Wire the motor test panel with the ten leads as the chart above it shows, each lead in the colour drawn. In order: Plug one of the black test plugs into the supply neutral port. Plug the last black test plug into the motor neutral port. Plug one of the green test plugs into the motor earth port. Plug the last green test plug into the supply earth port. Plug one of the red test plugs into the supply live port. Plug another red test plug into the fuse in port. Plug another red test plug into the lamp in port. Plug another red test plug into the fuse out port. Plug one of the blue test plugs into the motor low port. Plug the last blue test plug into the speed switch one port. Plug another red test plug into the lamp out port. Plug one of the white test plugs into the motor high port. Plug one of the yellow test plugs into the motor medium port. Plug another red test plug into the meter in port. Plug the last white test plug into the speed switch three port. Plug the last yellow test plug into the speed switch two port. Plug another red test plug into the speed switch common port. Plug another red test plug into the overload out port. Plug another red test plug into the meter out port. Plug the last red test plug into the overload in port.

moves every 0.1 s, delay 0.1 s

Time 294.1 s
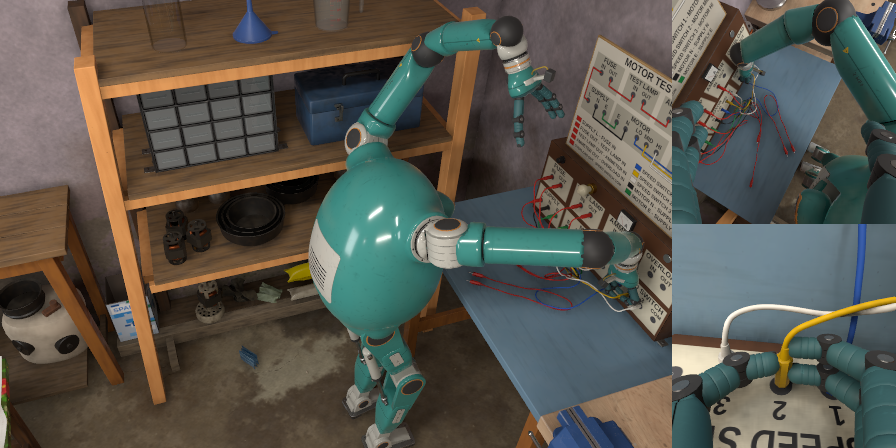C542 R711828535523597504458507590004t500488628i512509631m488510631e648735491 L623688549543585470427513433126t500575645i512426647m488426647e565674624

hold
R501501500500500500500
hold
hold
hold
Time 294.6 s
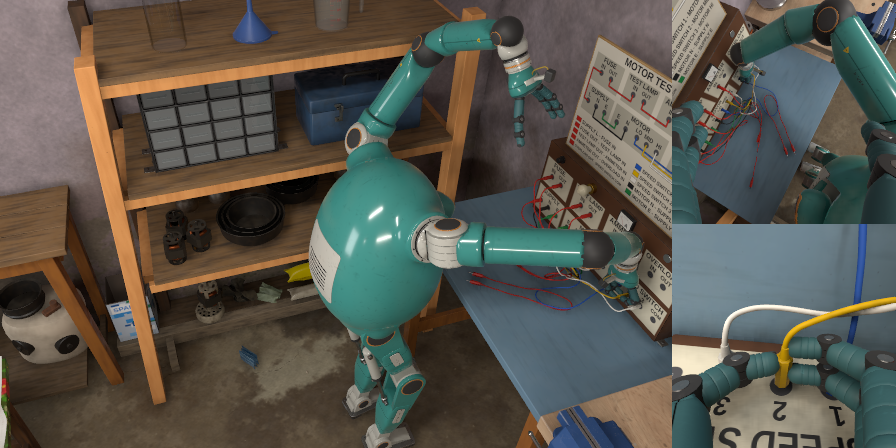C542 R711828535523597504458506590004t500488628i512509631m488510631e648734490 L623688549543585470427513433126t500575645i512426647m488426647e565674624

R500500500
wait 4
Rt500513492i500488493m500487493
Rt500505496i500496496m500495496
Rt500496500i500505499m500504499
Rt500493502i500508500m500507500
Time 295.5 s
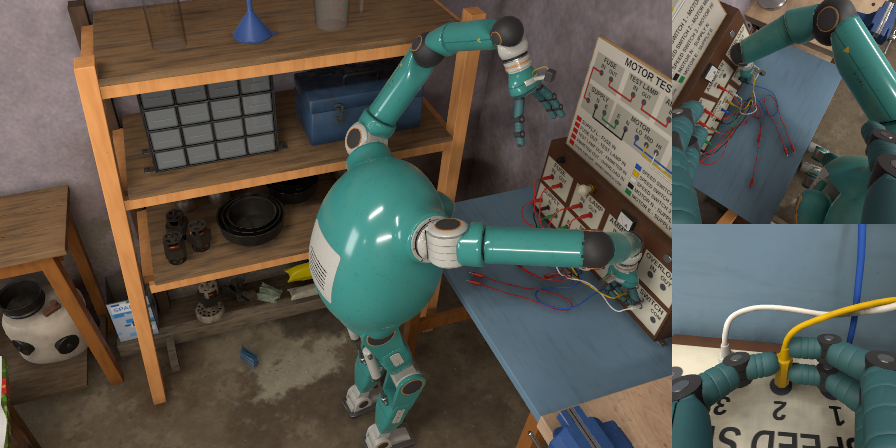C542 R711828535523597504458507590005t500488628i512510631m488510630e648734490 L623688549543585470427513433126t500575645i512426647m488426647e565674624

Rt500493502i500508500m500508501
Rm500508501
Rt500496500i500502500m500507501
Ri500499500m500506501
R501502501501502501500i500499500
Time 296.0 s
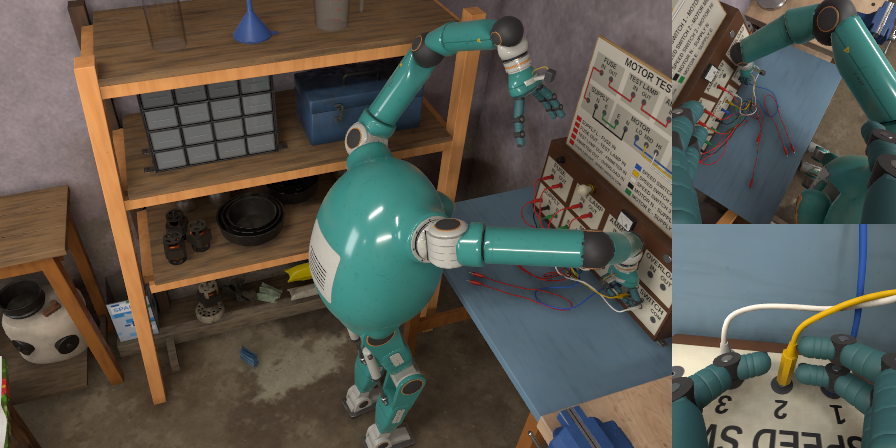C542 R711828535523597504458506590020t500481629i512518630m488517630e648734490 L623688549543585470427513433126t500575645i512426647m488426647e565674624

R502502502503505503500m500504502
R502502502504505503500t500499501
hold
R501502500501501501500t500500501
Rm500501501
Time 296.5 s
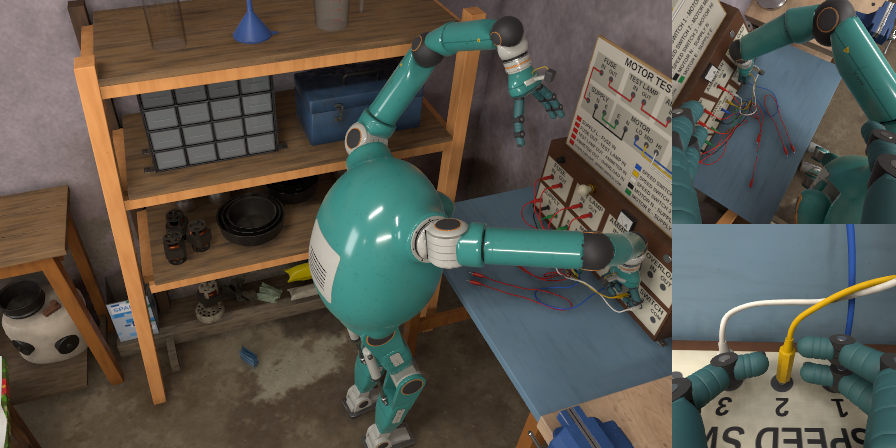C542 R711827536520598506463502593022t500480629i512518630m488520631e648735490 L623688549543585470427513433126t500575645i512426647m488426647e565674624

Rt500501501m500500501
R500503500m500499500
hold
R499505501m500498499
R498505502
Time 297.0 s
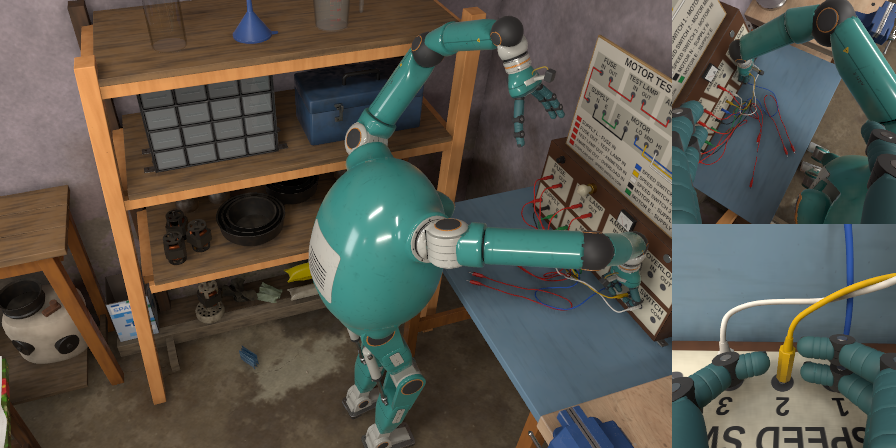C542 R711827536520598506463502593021t500481630i512518630m488520631e648735490 L623688549543585470427513433126t500575645i512426647m488426647e565674624

Rm500498499
R499505500t500501500
Rm500500501
hold
Rt500502500i500498500m500499501
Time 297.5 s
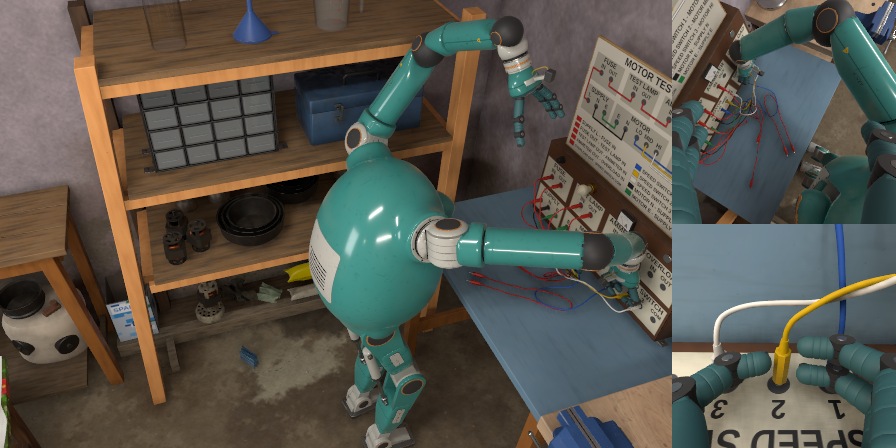C542 R711828536520598507463501593018t500482630i512518630m488516630e648736490 L623688549543585470427513433126t500575645i512426647m488426647e565674624

Rt500505500i500495500m500496501
hold
Rt500504499i500495500m500496500
Rt500501499i500495500m500496500
Rt500498500i500501500m500496501
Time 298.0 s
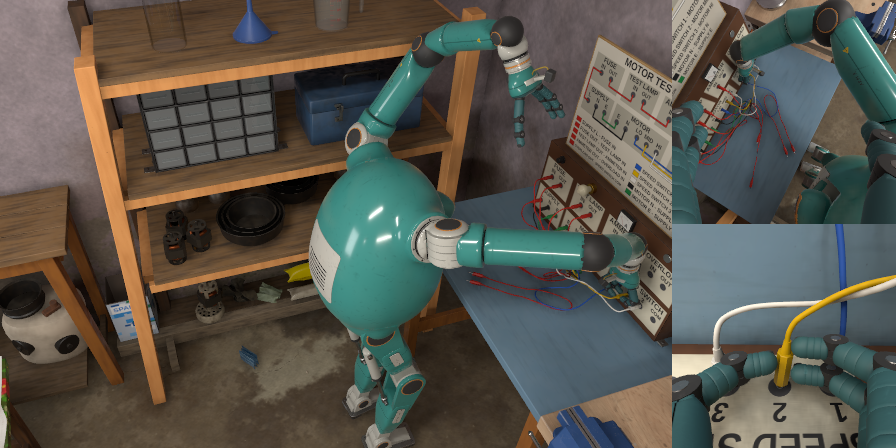C542 R711828536520598507463501593008t500487630i512513631m488512630e648736490 L623688549543585470427513433126t500575645i512426647m488426647e565674624

Rt500499500i500499500m500501501
Rt500505497i500496498m500499499
Rt500511493i500491495m500494495
Rt500515490i500487492m500489493
Rt500515490i500487493m500488493
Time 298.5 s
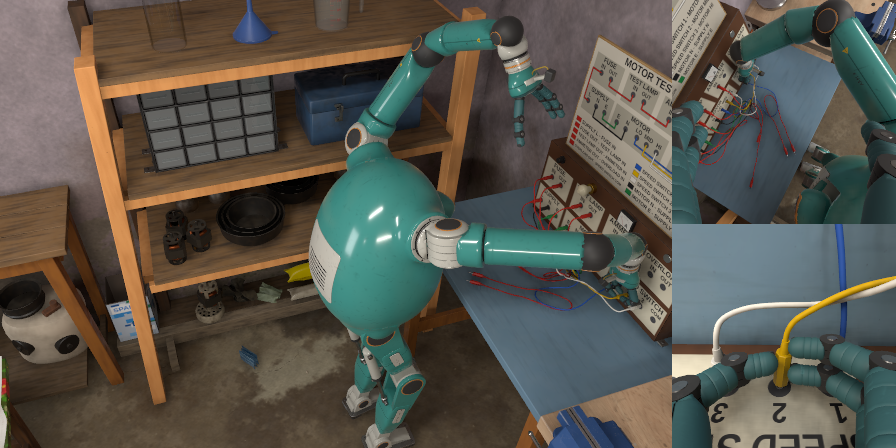C542 R711828536520598507463501593006t500487628i512511630m488510630e648736490 L623688549543585470427513433126t500575645i512426647m488426647e565674624

hold
R500501501499499500500
Rt500516490
Ri500487493
hold
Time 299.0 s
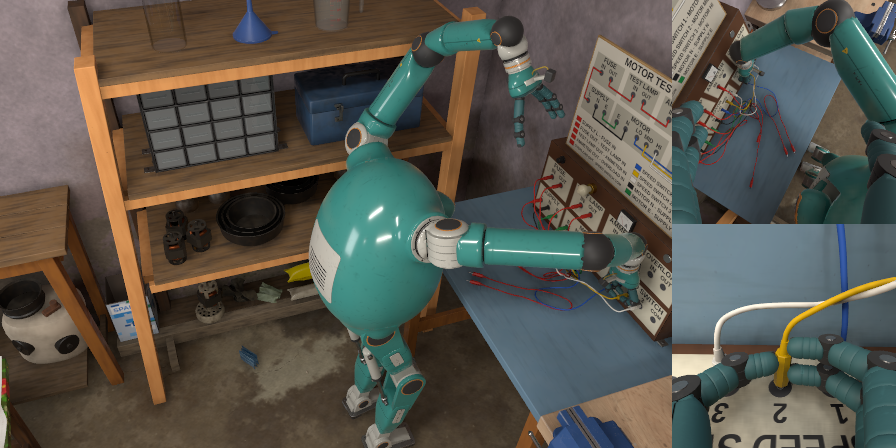C542 R711828536520598506463501593005t500488629i512510630m488510630e648736490 L623688549543585470427513433126t500575645i512426647m488426647e565674624

R500501500
R501501499
R504501500
R508500502500500500500i500486492m500487493
R511500503
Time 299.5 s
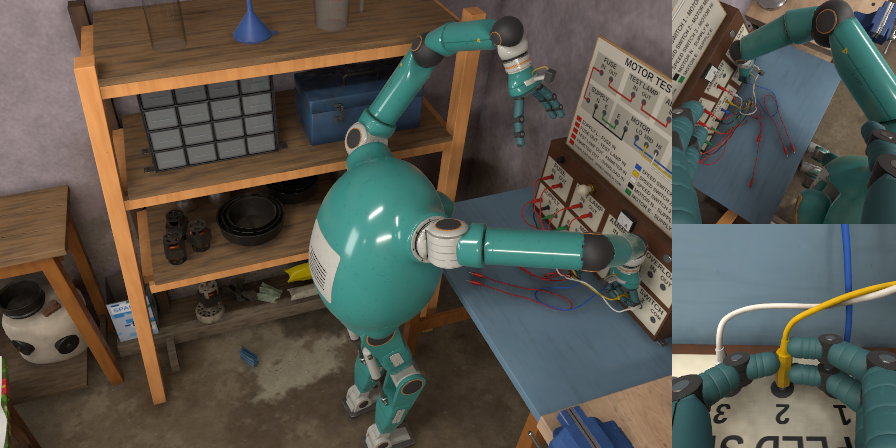C542 R711829535519598506463501593004t500488629i512510631m488510630e649737491 L623688549543585470427513433126t500575645i512426647m488426647e565674624

R513500504
R515499505
R516499505
R516499505
hold
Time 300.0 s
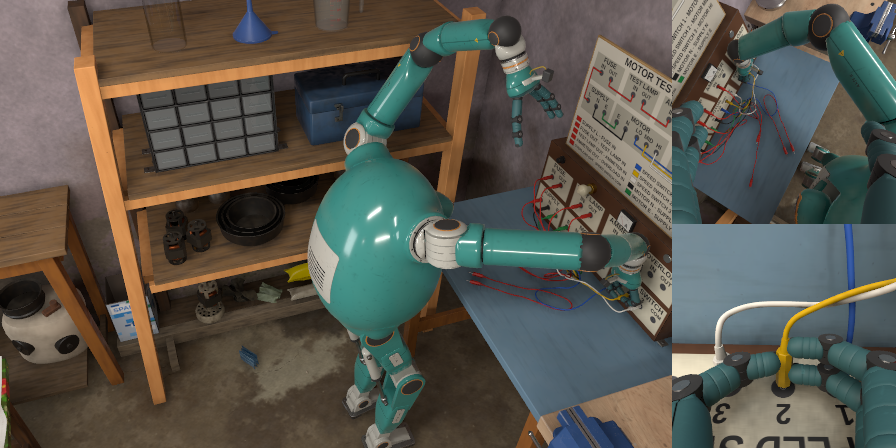C542 R712829535518598506463502593004t500489629i512510631m488510630e649738492 L622688548543585470427513433126t500575645i512426647m488426647e565674624

R512499504
R507499502
R506499502
hold
hold
R511499504500503499500
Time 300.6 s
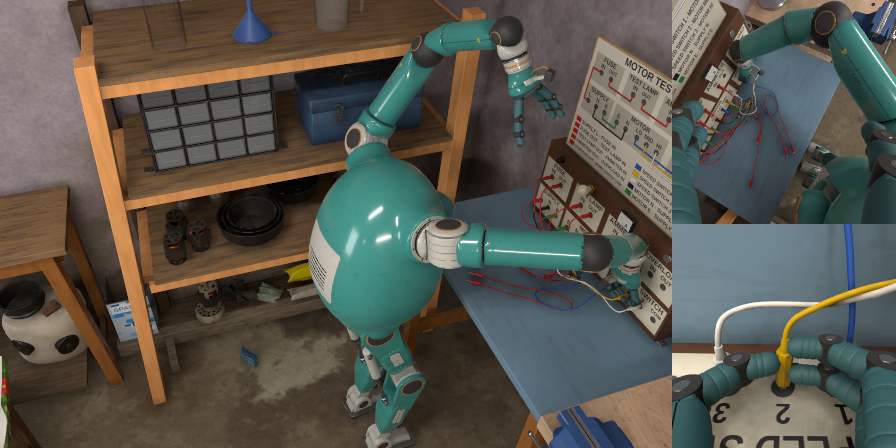C542 R712829535519598506463501593004t500489629i512510630m488510630e649737491 L623688549543585470427513433126t500575645i512426647m488426647e565674624

R514499506500504499500
R515499505501501497500
R516500504502497496500
R516499504501495498500
R517498504500495501500
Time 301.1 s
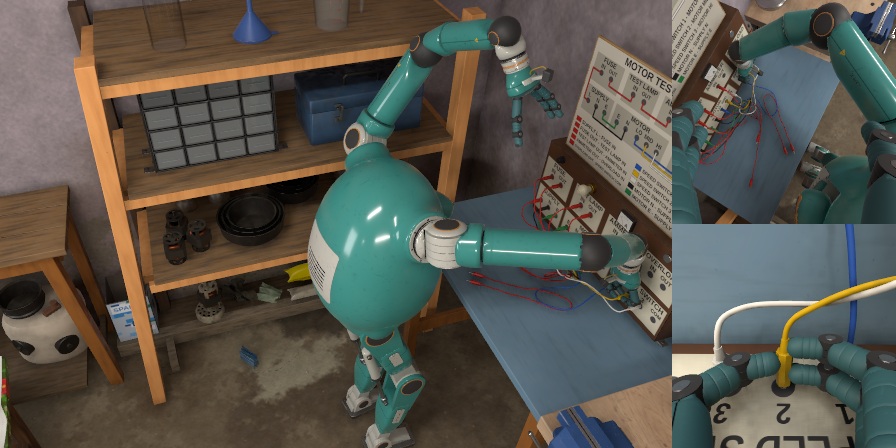C542 R712829536521598506464502593004t500489629i512510630m488510630e649738491 L622688548543585470427513433126t500575645i512426647m488426647e565674624

R517498505499499503500
R517498505500503502500e504504516
R517498505501503499500
R516499505501501496500
R511499503
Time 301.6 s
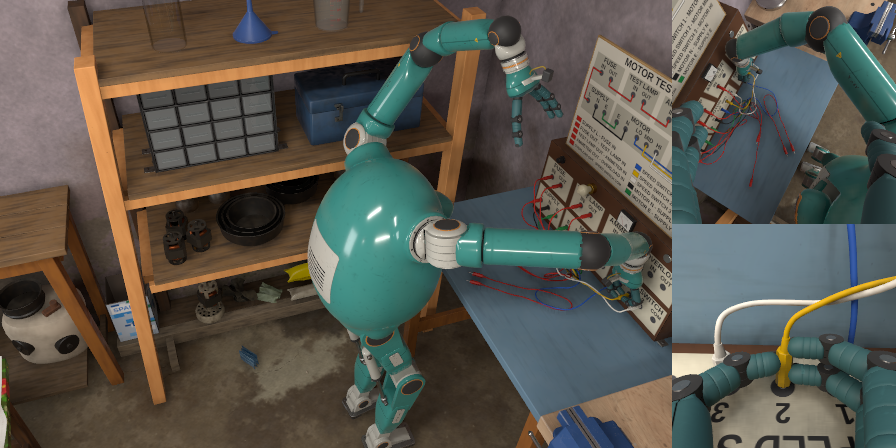C542 R712829536516598505462501593004t500489629i512511630m488510630e649738493 L622688549543585470427513433126t500575645i512426647m488426647e565674624

R506499502501501497500
R505499501
hold
hold
R501501500500500500500
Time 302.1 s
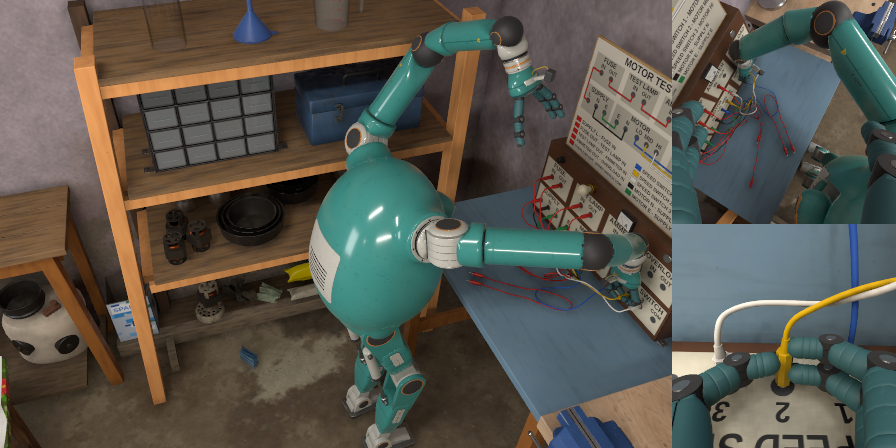C542 R712829536520598506463502593004t500489629i512510630m488510630e649737491 L623688549543585470427513433126t500575645i512426647m488426647e565674624

hold
R501501500
hold
R500500500
hold
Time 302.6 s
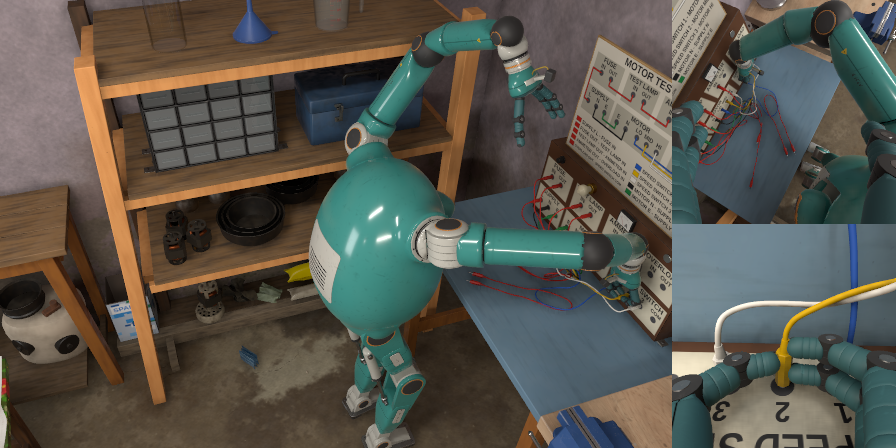C542 R712829536520598506462502593004t500489629i512510630m488510631e649736491 L623688549543585470427513433126t500575645i512426647m488426647e565674624

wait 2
Rt500516489m500486492
Rt500513491i500489493m500489493
Rt500505496i500496497m500497497
Rt500496500i500505500m500505500
Rt500493500i500507500m500507500
Rt500492502i500508501m500508501
Rt500493502m500508501
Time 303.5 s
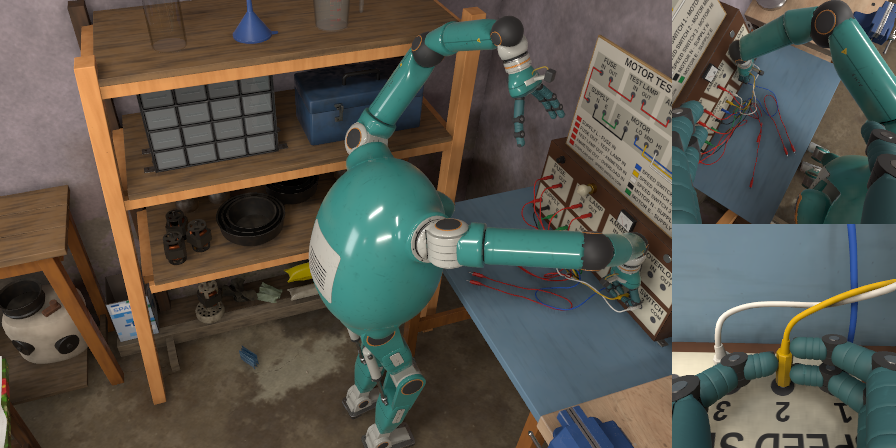C542 R712828535520598506463502593010t500486628i512514630m488512630e649736491 L623688549543585470427513433126t500575645i512426647m488426647e565674624

Rt500494501i500502500m500508501
Rt500494501m500508502
R500502499i500499500
R499501498500500500500t500495502
hold
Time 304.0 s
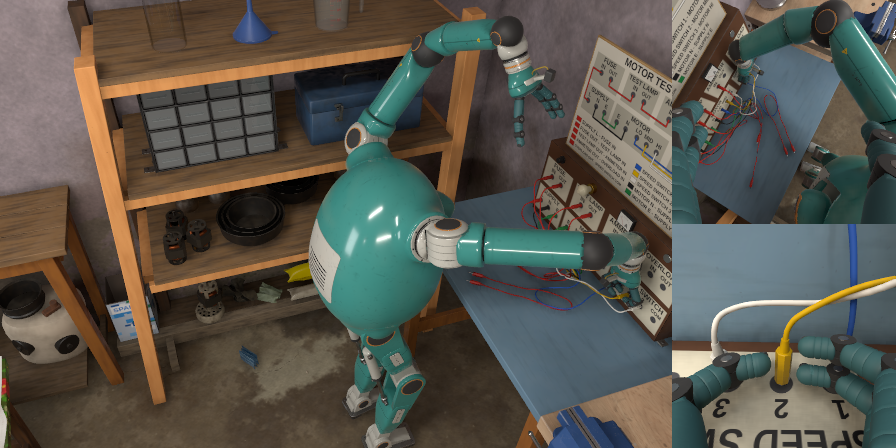C542 R712828536520598506463502593019t500481628i512518630m488517629e649736491 L623688549543585470427513433126t500575645i512426647m488426647e565674624

Rt500496502m500504502
R500502498
Rt500497502m500503502
Rm500502502
hold
R500504498m500501501
Rt500498502
Rm500500501
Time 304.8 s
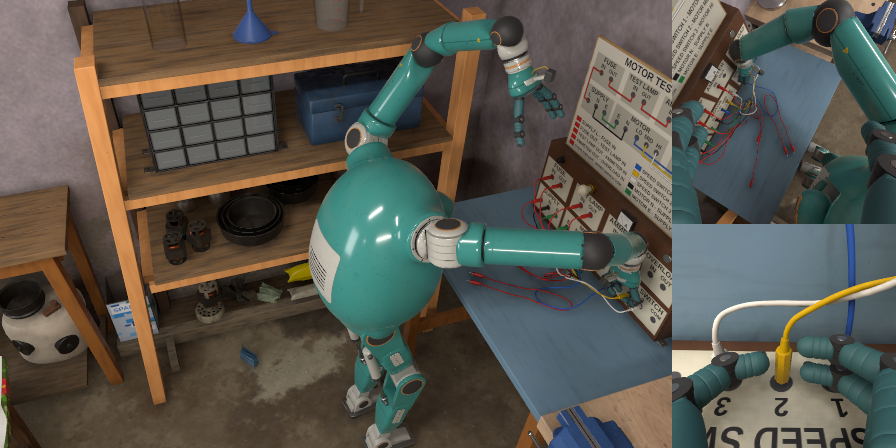C542 R711828536520598506463502593021t500480630i512518631m488520632e648736490 L623688549543585470427513433126t500575645i512426647m488426647e565674624

hold
Rt500498501m500499500
Rt500499500i500499500
Rt500505499i500495500m500494499
Rm500494499
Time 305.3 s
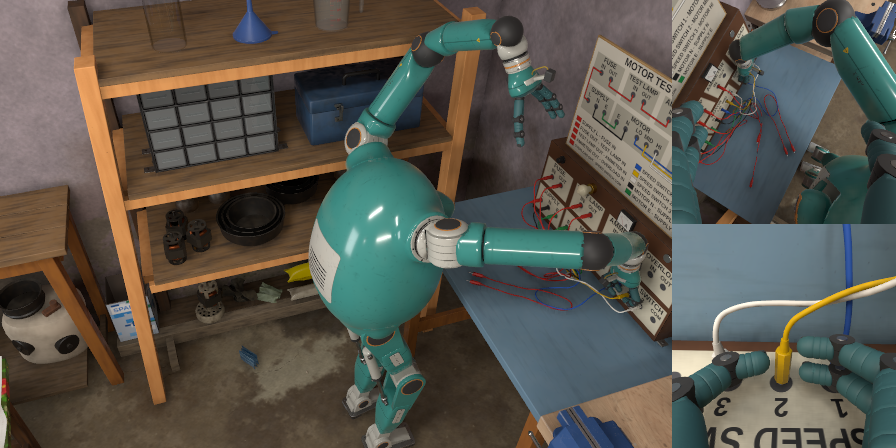C542 R711828536520598506463502593020t500481630i512517631m488519632e648736490 L623688549543585470427513433126t500575645i512426647m488426647e565674624

Rt500505500i500495500m500494499
Rt500503500i500495500m500495500
Rt500503500i500500499m500495500
Rt500503500i500501500m500501500
Rt500502498i500496498m500498498
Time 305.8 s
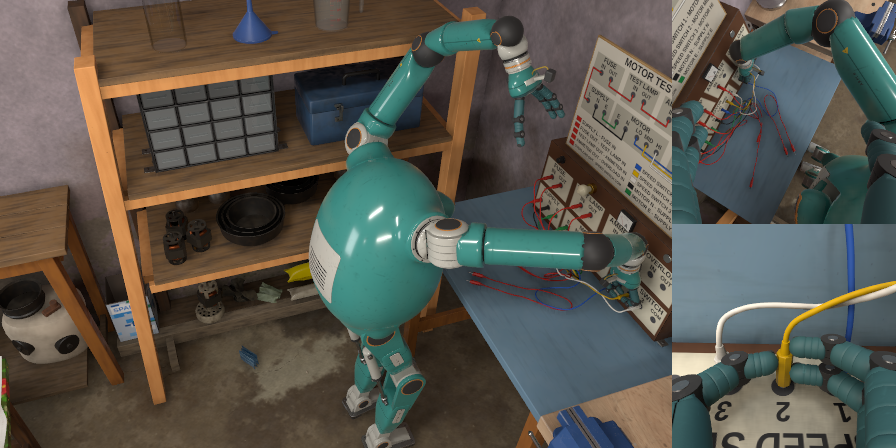C542 R711828535520598506463502593007t500487630i512513631m488511631e648736490 L623688549543585470427513433126t500575645i512426647m488426647e565674624

Rt500507494i500490496m500492495
Rt500512491i500486493m500487493
Rt500514491i500486493m500487493
Rm500487493
Rt500514490m500486493
